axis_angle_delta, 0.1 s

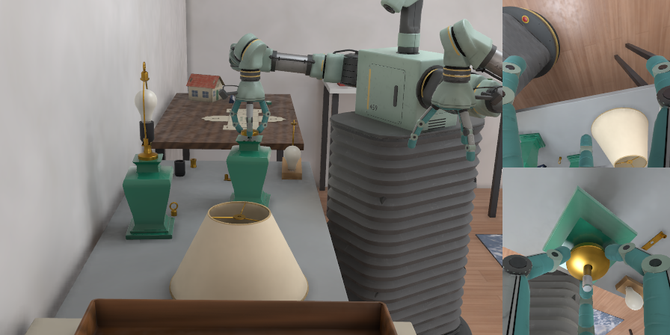R 466 -174 959, 0 1 -100, -51 -86 -1, 47, tips 0 -29 146, 29 17 146, -28 16 146. L 289 438 1037, 0 0 -100, 22 97 0, 142, tips 0 82 147, 71 -41 147, -71 -41 147. Base. Camera 1380 1426 1421, -48 -83 -30, -87 50 1

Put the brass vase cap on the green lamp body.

right position: 0.0 -0.1 -1.1; gripper: 3.2; thumb: 0.0 1.5 -0.5; index: -1.9 -1.1 -0.7; middle: 1.9 -1.1 -0.8
left position: 0.0 0.0 0.0
base: 0.0 0.0 0.0
